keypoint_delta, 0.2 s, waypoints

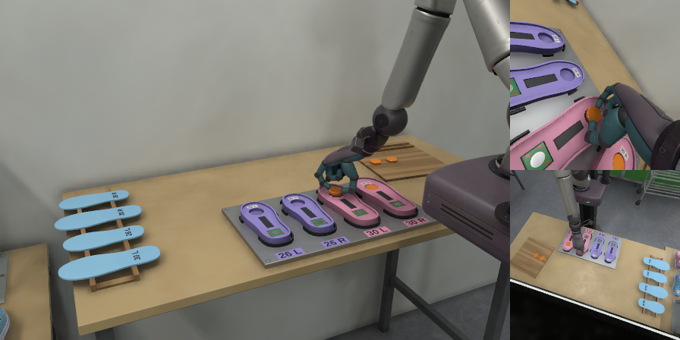R 199 523 1071, 0 100 0, -80 0 59, 17, tips 17 24 107, 17 68 108, 7 44 65, -10 42 58, -22 42 52. Base. Camera 555, 0 40 92, 100 1 0

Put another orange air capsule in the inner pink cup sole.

R501505501488500508513499490t500504498i500495499m500500500r500500500l500500500 B500500500
